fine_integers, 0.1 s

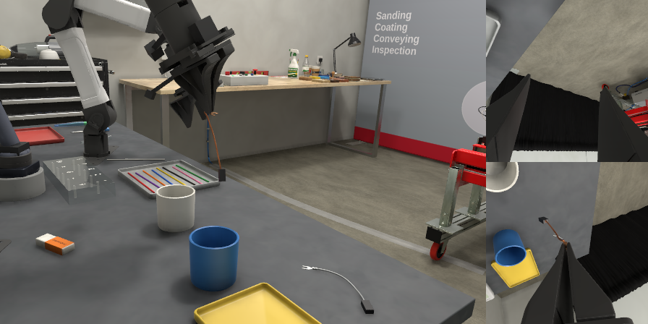R 391 -145 213, 50 3 -87, 65 65 39, 2. L 329 304 106, 46 -11 -88, 44 89 12, 75. Camera 434 -781 310, 3 96 -28, 100 -2 4
39075,-14511,21281,10970,24246,3263,236,32899,30409,10601,6326,25697,68,7500

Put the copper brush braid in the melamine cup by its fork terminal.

35501,-13421,20848,11191,24176,3614,0,32901,30402,10601,6329,25697,67,7500
